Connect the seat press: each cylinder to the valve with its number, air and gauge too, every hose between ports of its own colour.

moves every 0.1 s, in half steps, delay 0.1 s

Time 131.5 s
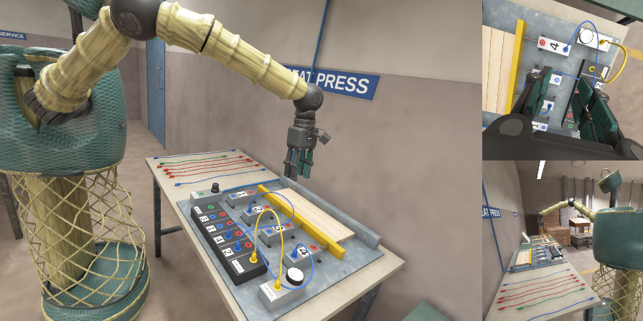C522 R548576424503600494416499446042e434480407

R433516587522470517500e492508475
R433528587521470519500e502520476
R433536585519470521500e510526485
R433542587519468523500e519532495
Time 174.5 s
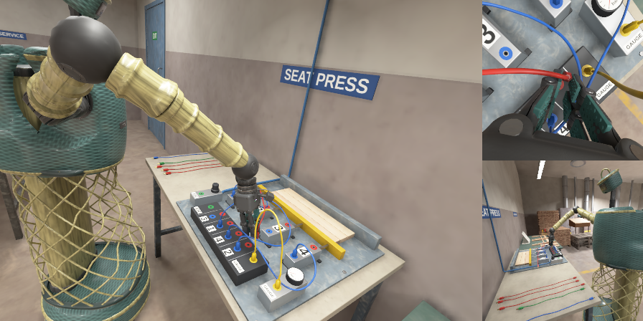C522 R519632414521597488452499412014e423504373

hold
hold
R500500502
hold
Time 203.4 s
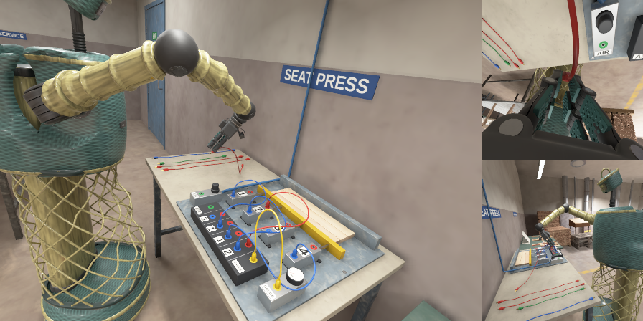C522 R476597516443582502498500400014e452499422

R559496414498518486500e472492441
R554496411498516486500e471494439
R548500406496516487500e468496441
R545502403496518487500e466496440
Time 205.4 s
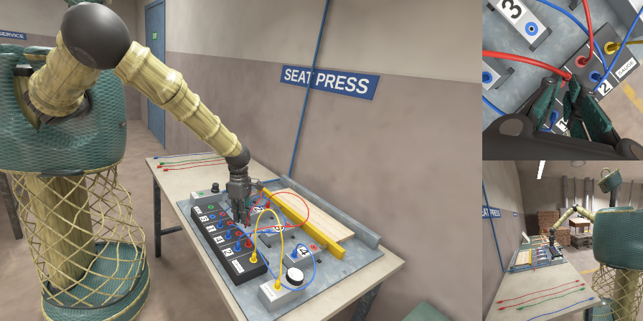C522 R511631429519598489452500412014e426497379

R498500502
hold
R497500504
R491506509498498498500
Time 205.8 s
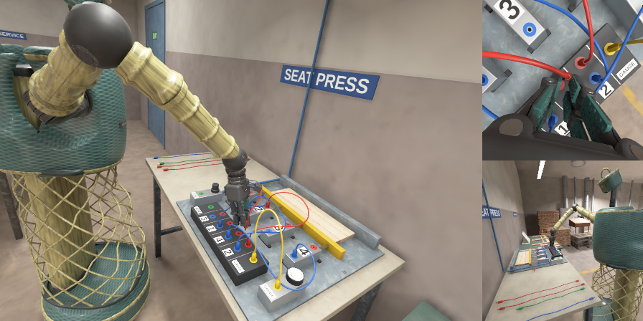C522 R511632428521597489452500412014e426497380

R482512513
R477518517
R477520517
R484522512
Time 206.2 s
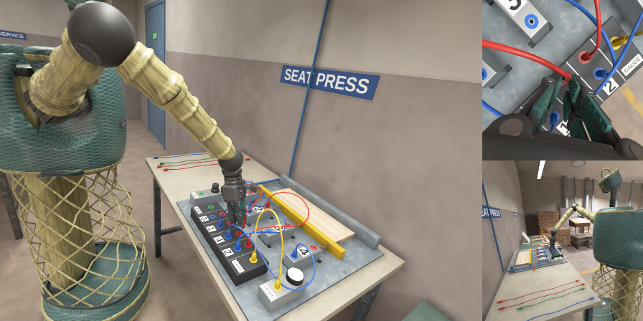C522 R508634431522597488453500412014e427496381

R495522505e510514501
R498520502500500500500e508514501
R500516500e506510501
R500510502e506506503
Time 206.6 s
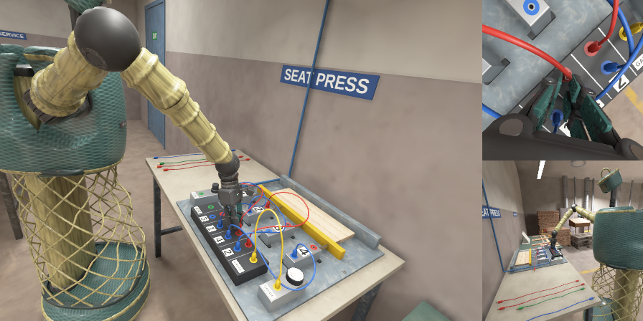C522 R506640432522597488453500412014e429498383

R500508502e504506501
hold
hold
hold
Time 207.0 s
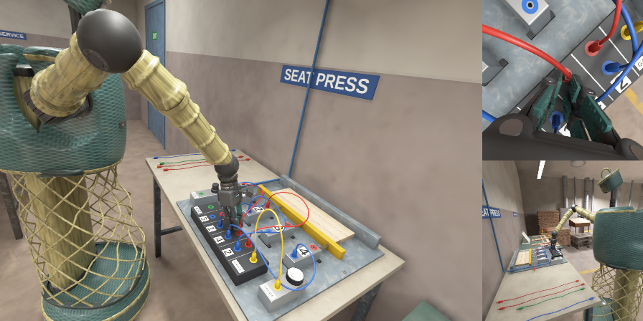C522 R506640432523597487453500412014e430499383

R500514502
R500522502
R500526502
R498528500
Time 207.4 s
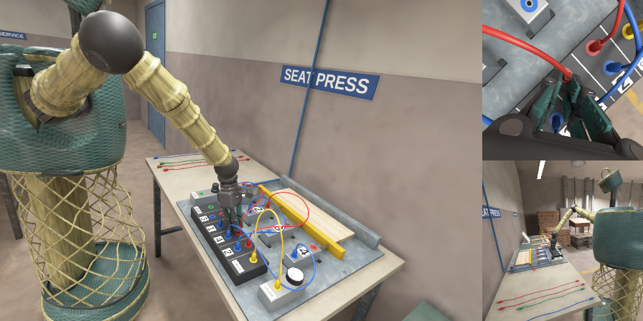C522 R506642432523596487452500412014e430499383

R498534500
R498536500
R498532500
R498530500
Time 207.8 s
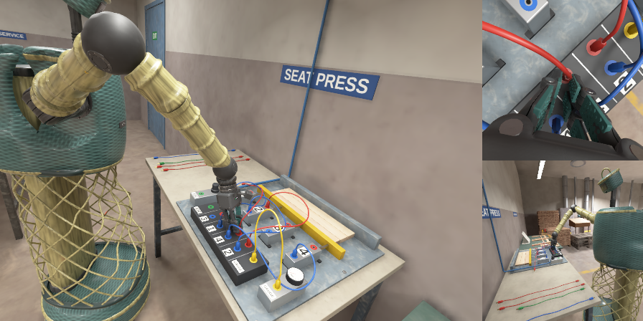C522 R505643432525596487452500412014e431500384

R498520500
R498510500e499510492
R500500502e497506492
R500492502e497500495
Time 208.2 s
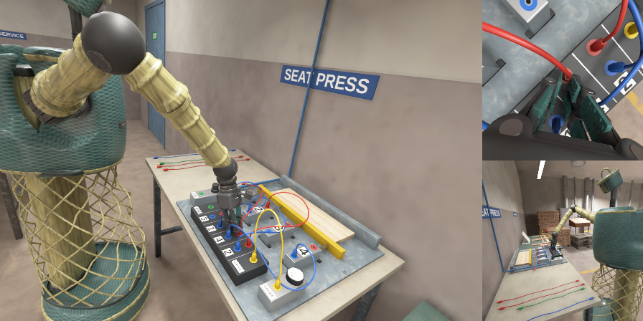C522 R506643432524596487453500412014e431500384

Re496496497
R499492504
hold
hold
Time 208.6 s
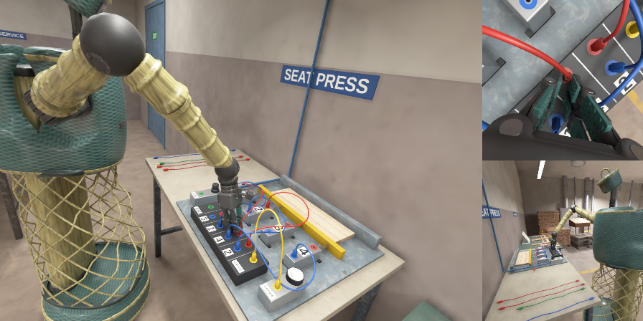C522 R506643432522597488453500412014e431500383

R498498502500500500500
hold
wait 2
R500498502
hold
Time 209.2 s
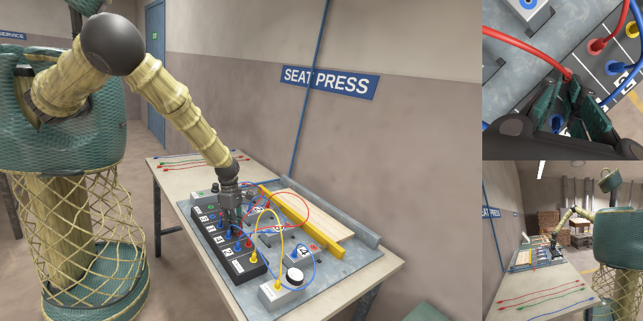C522 R506643432522597488453500412014e431500383

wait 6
R500500502500500500510
hold
hold
hold
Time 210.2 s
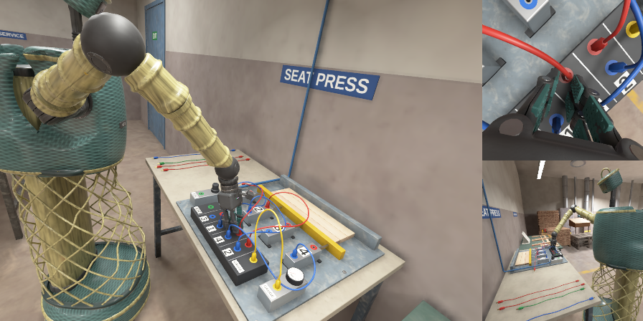C522 R506643432522597488453500412024e431500383

R500494500
R500468500
R500436502498500498518
R497408504e458456484
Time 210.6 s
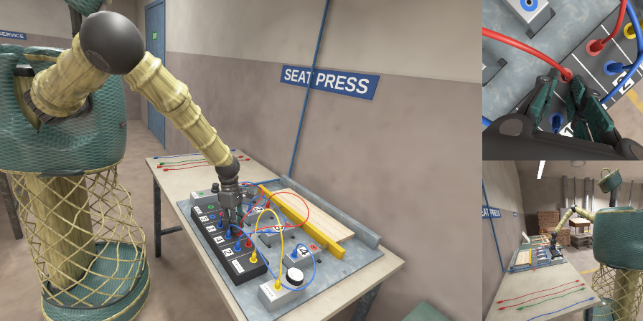C522 R506640432522597488453500412024e430498383

R495396503500500500500e451456479
R498392500e450454483
R500392500500500502500e451456487
R499392504501502506500e453464487
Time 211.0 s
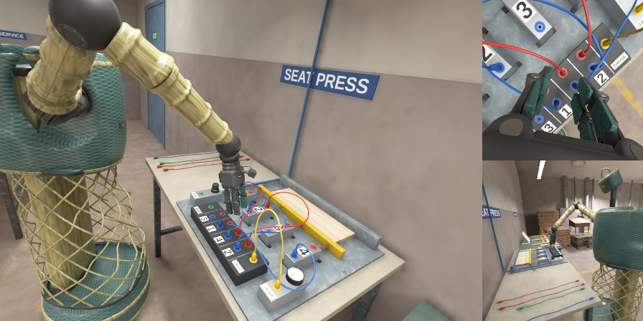C522 R505618433523597488453500412042e419488379

R499392508505506509500e461470490
R502392514508508513500e470472496
R503396523510510516500e483476506
R504406543510512518500e499480518
